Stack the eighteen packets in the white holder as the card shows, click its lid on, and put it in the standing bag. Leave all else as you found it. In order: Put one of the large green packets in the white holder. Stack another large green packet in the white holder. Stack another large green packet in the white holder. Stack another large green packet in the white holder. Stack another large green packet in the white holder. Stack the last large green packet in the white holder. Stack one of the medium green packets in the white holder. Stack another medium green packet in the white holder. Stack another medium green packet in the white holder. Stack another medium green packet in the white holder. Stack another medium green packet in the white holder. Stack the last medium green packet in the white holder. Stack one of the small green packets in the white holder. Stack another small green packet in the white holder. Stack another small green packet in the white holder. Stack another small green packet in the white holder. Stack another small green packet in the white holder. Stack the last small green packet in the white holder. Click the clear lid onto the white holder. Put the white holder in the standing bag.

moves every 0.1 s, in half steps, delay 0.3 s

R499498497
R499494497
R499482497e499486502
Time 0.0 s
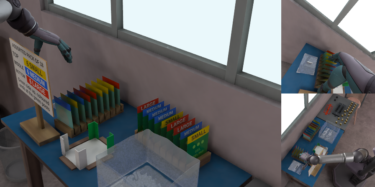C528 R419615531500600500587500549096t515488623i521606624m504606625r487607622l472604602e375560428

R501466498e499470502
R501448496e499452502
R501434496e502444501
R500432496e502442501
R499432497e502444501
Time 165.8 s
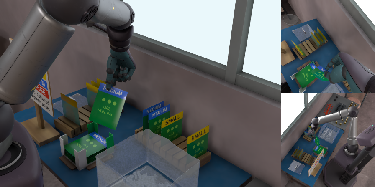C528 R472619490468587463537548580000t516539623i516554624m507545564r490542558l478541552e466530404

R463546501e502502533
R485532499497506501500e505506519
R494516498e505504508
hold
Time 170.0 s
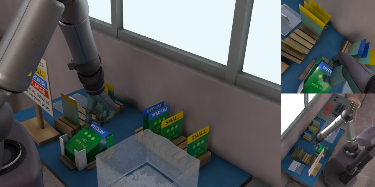C528 R460653484470591472568541561013t515527624i515568625m507542570r490540564l478540556e458525423

R509518505
R512510509503500497500l500499501
R514502509504500495500m500501501
R509488505
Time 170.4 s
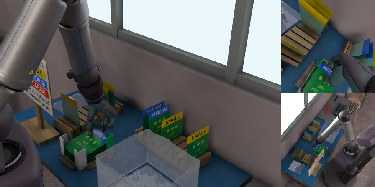C528 R461660485474594476569535563014t515526624i515568626m507542572r490540566l479540558e457527429

R507472503503496497500m499501501
R515454501504488500500
R526442499506476500500
R539444500509464499500
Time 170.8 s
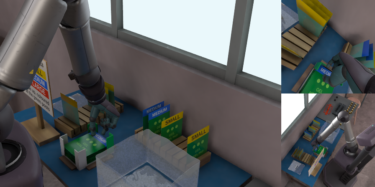C528 R463660487476594478570533564014t515526624i515568626m507543573r490540566l478539559e457527431

R547454501509454499500
R551464502511450500500
R552470503511448500500e574546408
R555470502511448500500e578560403
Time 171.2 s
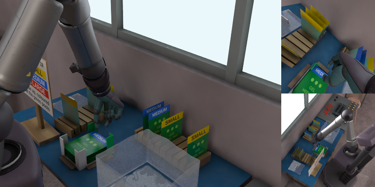C528 R468652487479595478561530573014t515526624i515568626m506543574r490540566l478539559e457525422

R555470502511448498500e578570403
R553470501511448498500e572578408
R553472501513448499500e569586415
R553472501513448501500
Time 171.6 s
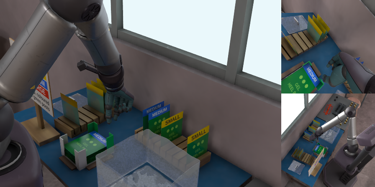C528 R476647488485596478538526589014t515526624i515568626m506543574r490540566l478539559e467531409

R553472501511448500500
R553474501511448500500
R553474501511448500500
R553474501511446500500
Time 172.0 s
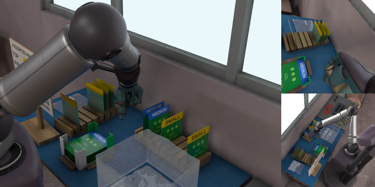C528 R485643489492598481511520597014t515526624i515568626m506543574r490540566l478539559e479543395

R554474499511446498500
R553476501511446498500
R553476501511448498500e533578502
R553476501511448500500
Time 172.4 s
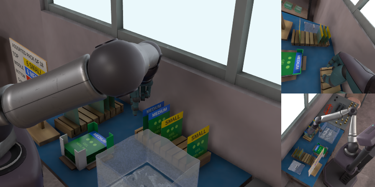C528 R494639489497599485483514598014t515526624i515568626m506543574r490540566l478539559e486558388

R553476501511448500500
R551478500511450500500
R547484501509456499500
R532500501506466500500
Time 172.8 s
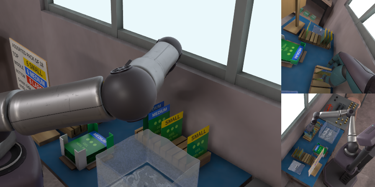C528 R503635489501600491456509589014t515526624i515568626m506543574r490540566l478539559e492570387

R519514501504478500500
R508518501
hold
hold
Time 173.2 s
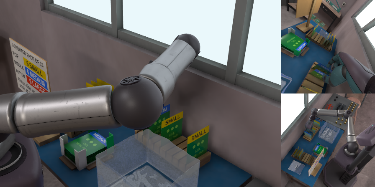C528 R510633490502600496437505577014t515526624i515568626m506543574r490540566l478539559e495577391

hold
hold
R499506497t500505501i500494500
R501512498t500510501
R501520496t500507500i500494500
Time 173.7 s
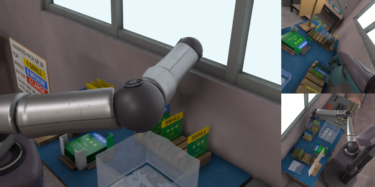C528 R511635490503600497434504575014t515526624i515568626m506543574r490540566l478539559e496579392

R501526496t500506500i500494500
R500526496t500504499i500494499
R500522496t500502500i501497500
R499514497i500499500
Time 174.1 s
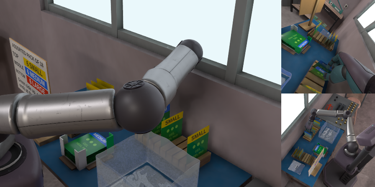C528 R511637490503600497434504575004t515534625i515562626m506543574r490540566l478539559e496580392

hold
hold
R498500499
hold
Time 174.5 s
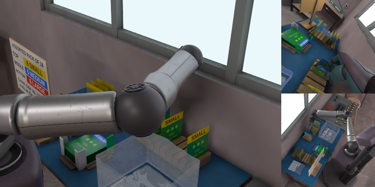C528 R511641490503600497434504575000t515536625i516558626m506543574r490540566l478539559e496581392

hold
Rt500504500i501496500
Rt500506500i501494500
Ri501494500
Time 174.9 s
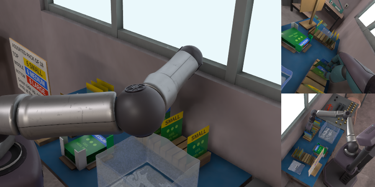C528 R511641490503600497434504575000t515536625i516558626m506543574r490540566l478539559e496582392

Rt500503499i500496499
Rt501507497i501492497m501500498r500500498l501500499
Rt501508497i501493497m501500497r500500497l501501497
Ri501496498m500500497
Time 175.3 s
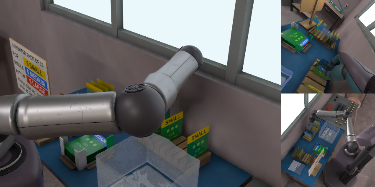C528 R511641490503600497434504575000t515539625i516555627m506543574r490540566l478539559e496582392

Ri501497498m500500497r500500497l501500498
Ri501498498m500500497r500500497l500500498
R498488499
R498474499i500498498m500500497r500500497l500500498e500498500
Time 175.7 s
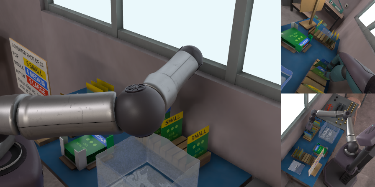C528 R511641490503600497434504575000t515537625i517551625m506543571r490540563l479540556e496582392

R497448501
R496422500i500498498m500500497r500501498l500501498
R491406501497506501500
R484400502493516502500
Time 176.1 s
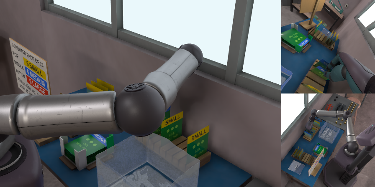C528 R511639490503600497434504575000t515537625i517551625m506544567r490540560l479540554e496581392

R475422503489528502500m500501499r500501499
R468452505484538502500e479442498
R464480503482544502500e478446496
R463494503480548503500e477448498
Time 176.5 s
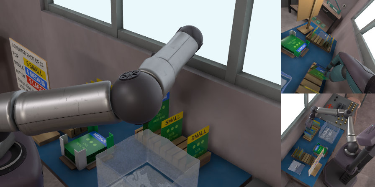C528 R510625490502600495438505578000t515537625i517551625m506544565r490541559l478541553e495575392

R461498502480548503500
R460500504480548503500
R458500503480548501500
R456500502480548501500
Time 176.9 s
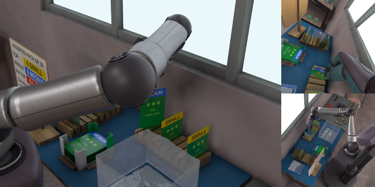C528 R505621490498599485458513590000t515537625i517551625m506544564r490542558l478541552e491565392

R452498503480548503500
R448500501480548503500
R442498501480548503500e461438524
R437498502480550503500e458438525
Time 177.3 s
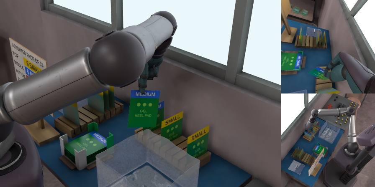C528 R498621491492596475482523596000t515537625i517551625m506544564r490542558l478541552e487555393

R429498501480550503500e454438530
R425498501480548501500e448438534
R418498501480548501500
R414498501480548503500t502510497i500498499r500501499
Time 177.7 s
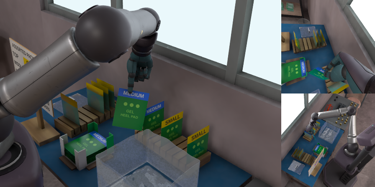C528 R489621491482593467507534594000t515537625i517551625m506544564r490542558l478541552e480545397

R407496503480550503500
R403498501480548503500
R406510500482546502500
R413526499482540502500e462470543
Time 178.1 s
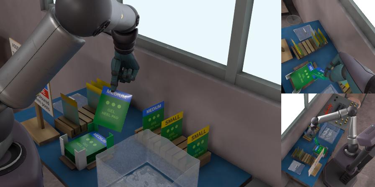C528 R476621491472589463530544584000t515537625i517551625m506544564r490542558l478541552e472535402

R436536499487530501500
R462540498
R484530498
R493518497
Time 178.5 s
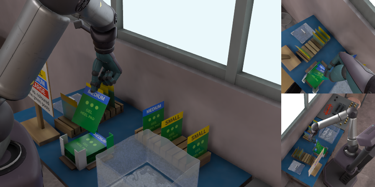C528 R461623492462584462549553570000t515537625i517551625m506544564r490542557l478541552e462527409

hold
hold
hold
R509502493497500501500
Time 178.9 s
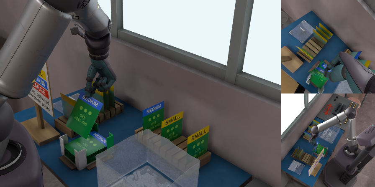C528 R457628492460583462552555566000t515537625i517551625m506544564r490542557l478541552e462527413

R520508486495500502500
R530522473495500502500
R530534460
R518538458
R505532465
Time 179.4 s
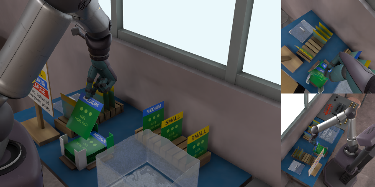C528 R458628491459583462552556565000t515537625i517551625m506544564r490542557l478541552e463528413

R493522474
R486512480
R479504483e494496493
R475500488
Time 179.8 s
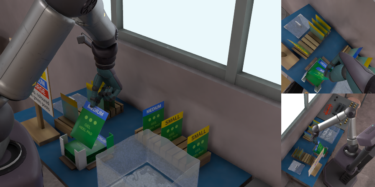C528 R462634486459582460551557564000t515537625i517551625m506544564r490542557l478541552e465529411

R475500488499502497500
R477502487495506496500
R482504485492514493500
R487506482489522489500
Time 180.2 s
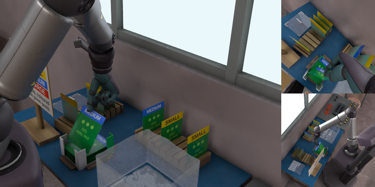C528 R459635483459582460551557564000t515537625i517551625m506544564r490542557l478541552e464528410

R491508486487526489500
R494508487487524489500
hold
R498502495495508496500
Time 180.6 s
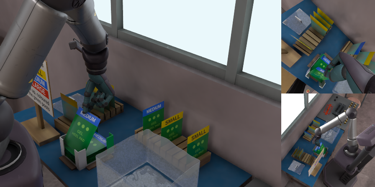C528 R456636481459582460557557559000t515537625i517551625m506544564r490542557l478541552e460526411

hold
hold
hold
R493508495503500497500t501508497i500499499
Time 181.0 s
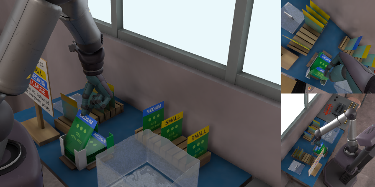C528 R456637480459582460565558550000t515537625i517551625m506544564r490542557l478541552e457524415

R492518493506498496500t500503499i500499500
R498528499511496494500t500499500i500501500
R507534505514496492500t500496500i499503501
R515542510516496491500t500494500i499505501
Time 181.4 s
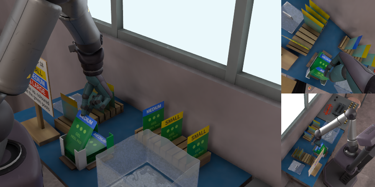C528 R456638480459582460566557549000t515537625i517552626m506544564r490542557l478541552e457524415

R520546514517496489500t501484499i498520500m500499504r500499504l500499502e517512517
R521550517517496489500t500488499i498521500m500499507l501498503
R518554513518494487500t500495499i499513499m500499507l501499505
R515554510515496489500t500501500i500502499m500500505r500500502
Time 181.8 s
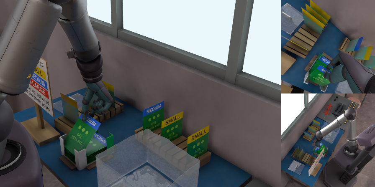C528 R457643481463586465567550554002t515533625i516554626m506544565r490542557l478541552e457524416

R510554508515496489500i500497499r500500502l500500503
R505548504512498490500t500502500m500500502
R503540503511498489500t500501500i500498500r500500502l500500502
R505528504
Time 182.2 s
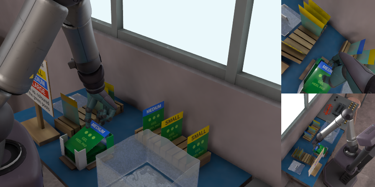C528 R461652484469591472568541560017t515524624i515570626m507543573r490541562l479539557e460526421

R509518505r500500502
R512510509503500497500r500499501
R512506509503500497500r500499501
R509492505i499505501r500499501
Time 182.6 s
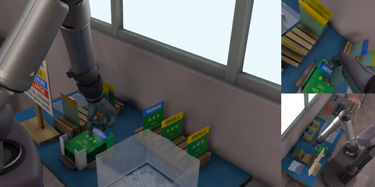C528 R462658485474594476570535563014t515526624i515567625m507543574r490541564l479539559e459527427

R509474504503496499500i500505501
R516450504504486500500i500501500e499486448
R524434505506476500500e505488427
R536436507509464499500e521500418
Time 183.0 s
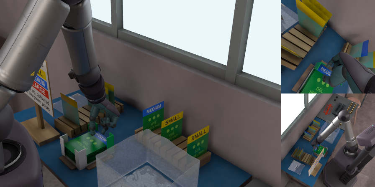C528 R463659487475594478570533563015t515525624i515567626m507543574r490540566l479539560e459528429

R544442508509456499500
R550452509511450500500
R552456509511448500500
R552460509511448500500
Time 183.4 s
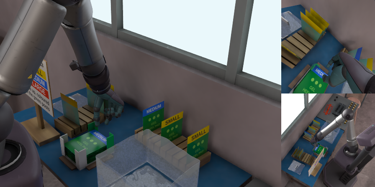C528 R468650488479595478561531573015t515525624i515568626m507543574r490540566l479539560e460526420

R551462511511448498500
R551464511513448499500
R551466511513446499500e570586428
R552468509513446501500e569594437
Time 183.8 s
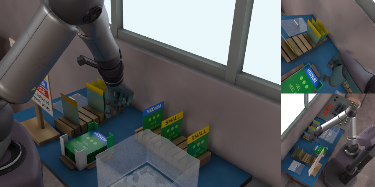C528 R476643490485596478538526589015t515525624i515568626m507543574r490540566l479539560e468531407

R552470509511448500500e564596450
R552474509511448500500
R551478511511448500500
R551480511511448498500
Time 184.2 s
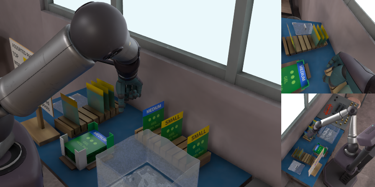C528 R484638492492598481511520597015t515525624i515568626m507543574r490540566l479539560e479544396

R551484511511448498500
R552486509511448498500
R550488509511448500500
R550490509511448500500
